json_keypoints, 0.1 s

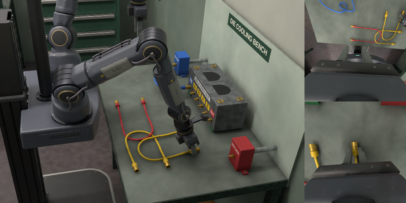R 524 -278 15, 34 5 -94, 11 -99 -1, 18. L 376 96 385, 0 0 -100, 0 -100 0, 40. Base. Camera 42 -1366 1034, 22 80 -56, 97 -25 3
{"right": {"points": [482.9, -283.9, 127.9, 521.4, -259.8, 15.2, 525.7, -297.2, 15.0]}, "left": {"points": [375.3, 96.2, 505.3, 375.5, 66.3, 385.3, 375.7, 126.0, 385.3]}, "base": [0.0, 0.0, 0.000]}

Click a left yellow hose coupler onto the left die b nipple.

{"right": {"points": [482.7, -283.5, 133.4, 521.8, -263.4, 20.8, 525.2, -292.7, 20.6]}, "left": {"points": [375.3, 96.2, 505.3, 375.4, 66.3, 385.3, 375.6, 126.0, 385.3]}}
